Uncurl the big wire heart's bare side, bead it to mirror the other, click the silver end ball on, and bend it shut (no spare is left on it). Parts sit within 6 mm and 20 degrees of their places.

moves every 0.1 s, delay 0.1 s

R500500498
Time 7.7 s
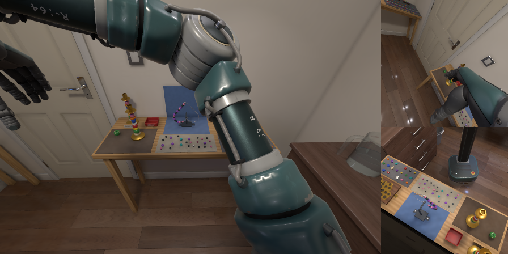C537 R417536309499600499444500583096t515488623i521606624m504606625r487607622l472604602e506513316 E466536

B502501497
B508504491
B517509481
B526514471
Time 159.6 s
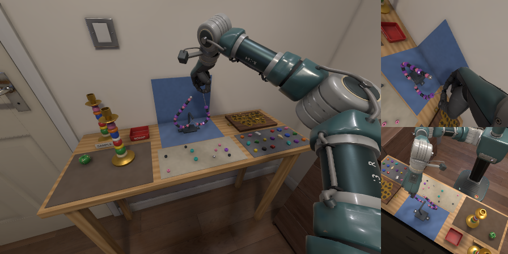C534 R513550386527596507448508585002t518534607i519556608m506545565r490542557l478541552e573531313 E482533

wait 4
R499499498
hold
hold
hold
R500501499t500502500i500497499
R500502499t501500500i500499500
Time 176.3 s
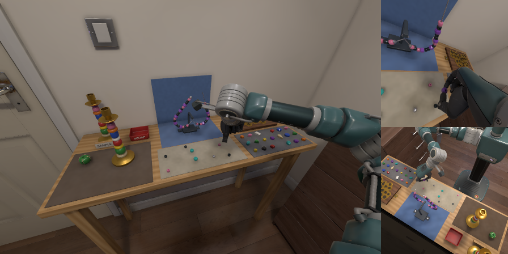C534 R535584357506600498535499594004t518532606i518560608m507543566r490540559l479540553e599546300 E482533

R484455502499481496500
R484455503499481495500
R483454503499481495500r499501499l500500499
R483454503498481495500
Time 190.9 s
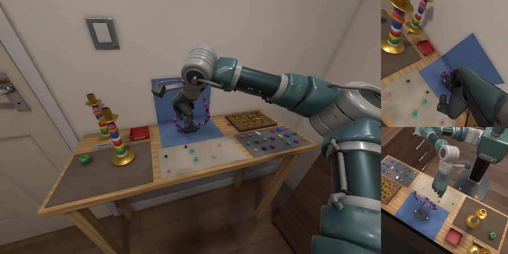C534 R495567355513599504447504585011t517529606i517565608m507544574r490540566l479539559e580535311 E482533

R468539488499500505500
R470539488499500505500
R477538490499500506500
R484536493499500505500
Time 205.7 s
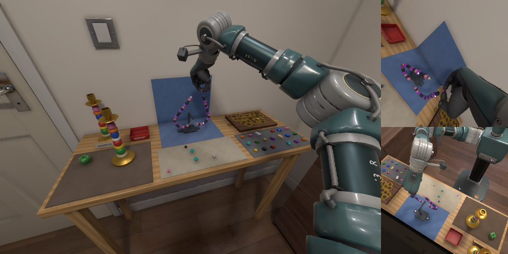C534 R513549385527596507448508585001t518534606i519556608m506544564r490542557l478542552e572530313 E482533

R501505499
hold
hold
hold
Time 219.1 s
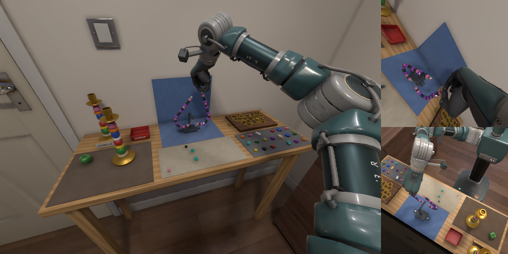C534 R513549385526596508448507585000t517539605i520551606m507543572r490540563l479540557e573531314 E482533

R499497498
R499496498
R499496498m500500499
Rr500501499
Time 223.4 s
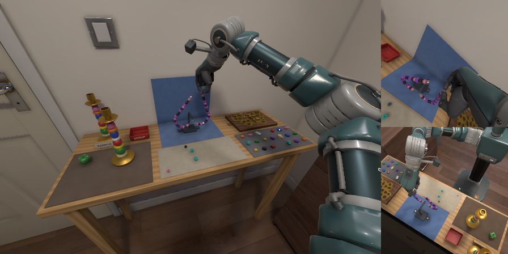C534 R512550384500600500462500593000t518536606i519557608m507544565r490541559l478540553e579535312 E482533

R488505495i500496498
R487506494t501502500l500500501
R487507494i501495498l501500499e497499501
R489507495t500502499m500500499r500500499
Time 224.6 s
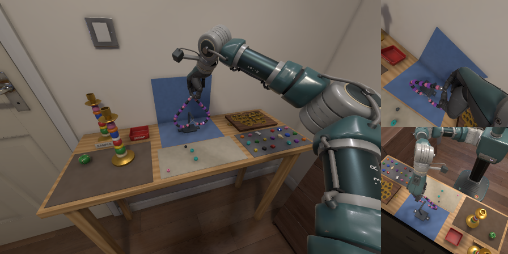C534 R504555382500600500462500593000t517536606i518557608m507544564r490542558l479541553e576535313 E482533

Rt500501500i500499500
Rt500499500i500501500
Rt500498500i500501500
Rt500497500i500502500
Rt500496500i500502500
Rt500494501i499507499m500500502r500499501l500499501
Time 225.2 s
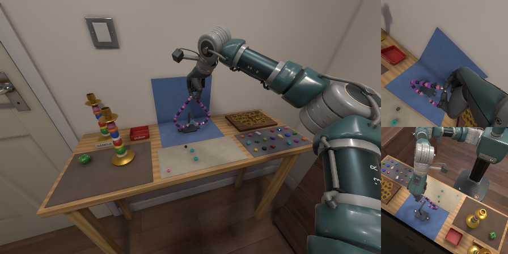C534 R504555382500600500462500593002t517535605i518559609m507544564r490542558l479541553e576535313 E482533

Rt500492501i499509499m500499505r500500502
Rt500494501m500500506r500497504l501498503
Rt500497500m500500506r500497504l501498503
R500500499m500500505r500498504l501498503
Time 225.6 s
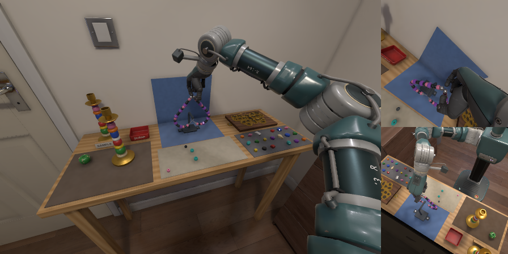C534 R504555382500600500462500593014t517527606i517567608m507543569r490541560l478540554e576535313 E482533

R505500501l500499502
R512500504r500500502l500500502
R521502508
R528506511r500501502l500500501
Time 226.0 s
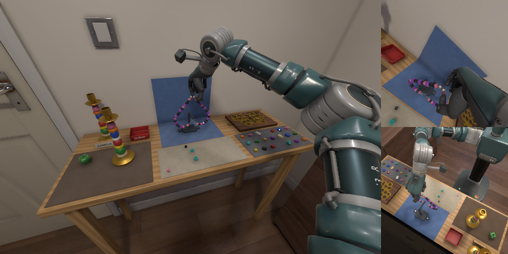C534 R506556383500600500462500593015t517526606i517569608m507543574r490539564l479538557e578536313 E482533

R532514515l500500501
R532522517
R528530516l501501501
R521535514
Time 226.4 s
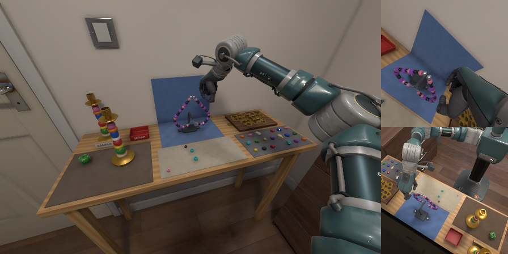C534 R517560388500600500462500593015t517526606i517569608m507543574r490540566l478538559e583540311 E482533

R513536509
R506535504
R500528500
R497520499e503506499
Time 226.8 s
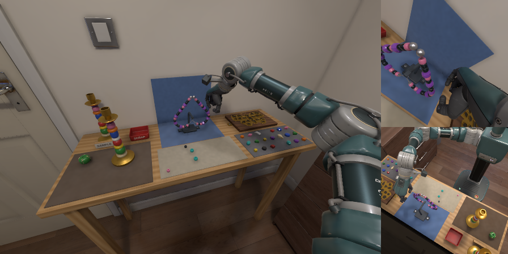C534 R525576394500600500462500592015t517526606i517569608m507543574r490540566l479539559e587547310 E482533

R492511497e500501500
R489505496
R489501495
R491498496
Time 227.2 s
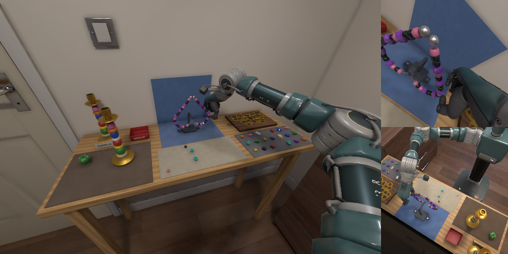C534 R523583394500600500462500593015t517526606i517569608m507543574r490540566l479539559e587549310 E482533

R495495498
R497493498
R498491498
R500490499t502500500
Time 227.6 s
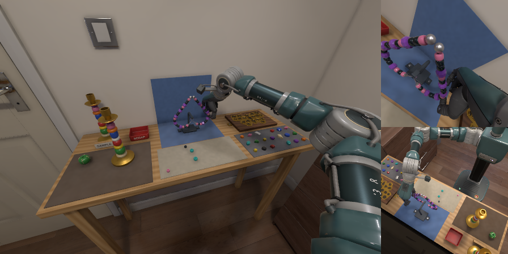C534 R521582393500600500462500593015t516526606i517569608m507543574r490540566l479539559e586548311 E482533

R505491501
R509491502t503500500
R509495501
Rt499500500
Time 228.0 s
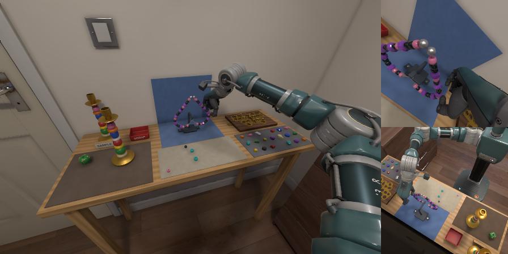C534 R523578394500600500462500592015t518526606i517569608m507543574r490540566l479539559e587547311 E482533

Rt499500500
hold
R500498499
R505493501
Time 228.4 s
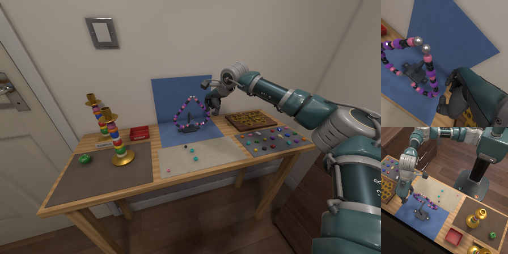C534 R524578394500600500462500593015t517526606i517569608m507543574r490540566l479539559e587547310 E482533

R512486502
R519478499
R524473493
R523473480
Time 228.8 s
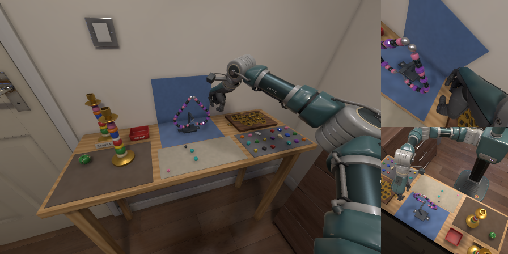C534 R530572394500600500462500593015t517526606i517569608m507543574r490540566l479539559e588546309 E482533

R520477468
R516480463
R514483464
R510487470
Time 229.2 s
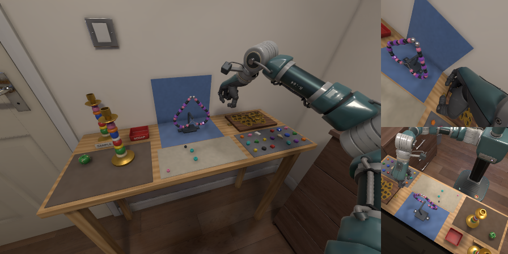C534 R539563382500600500462500593015t517526606i517569608m507543574r490540566l479539559e596546302 E482533

R507490478
R504495488
R501498495
hold
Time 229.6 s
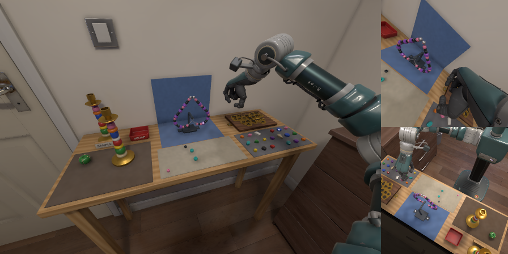C534 R542560375500600500462500593015t517526606i517569608m507543574r490540566l479539559e601546297 E482533

hold
hold
hold
hold
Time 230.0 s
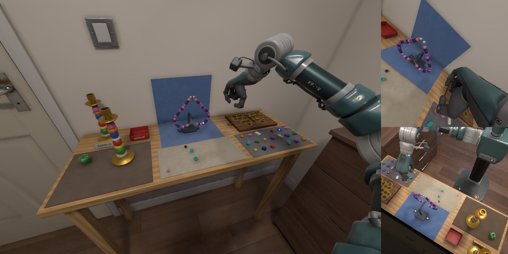C534 R542559375500600500462500593015t517526606i517569608m507543574r490540566l479539559e601546297 E482533

hold
hold
hold
hold
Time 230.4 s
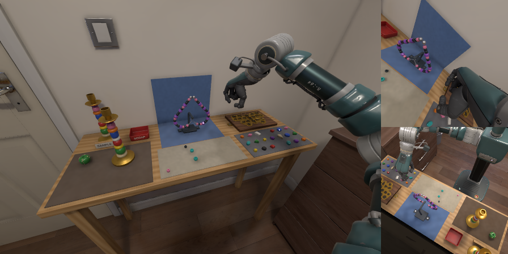C534 R542559375500600500462500593015t517526606i517569608m507543574r490540566l479539559e601546297 E482533

done
